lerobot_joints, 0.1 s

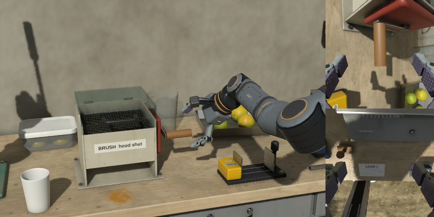R joints 56 0 60 0 -116 0, 641 -215 241, 0 0 -100, 0 -100 0, 106. L joints -4 53 97 15 -58 117, 548 554 149, 58 47 -67, 75 0 66, 106. Torso joints 877. Camera -664 943 645, 92 -24 -32, -25 -97 -1
{"right_j1.pos": 56.0, "right_j2.pos": 0.0, "right_j3.pos": 59.7, "right_j4.pos": 0.0, "right_j5.pos": -115.7, "right_j6.pos": 0.0, "right_grip.pos": 100, "left_j1.pos": -3.6, "left_j2.pos": 52.8, "left_j3.pos": 97.1, "left_j4.pos": 14.6, "left_j5.pos": -58.1, "left_j6.pos": 117.1, "left_grip.pos": 100, "t1.pos": 876.7}

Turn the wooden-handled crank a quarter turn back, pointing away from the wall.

{"right_j1.pos": 56.1, "right_j2.pos": 0.0, "right_j3.pos": 59.7, "right_j4.pos": 0.0, "right_j5.pos": -115.7, "right_j6.pos": 0.0, "right_grip.pos": 100, "left_j1.pos": -3.4, "left_j2.pos": 49.4, "left_j3.pos": 106.4, "left_j4.pos": 6.8, "left_j5.pos": -73.7, "left_j6.pos": 117.6, "left_grip.pos": 100, "t1.pos": 876.6}
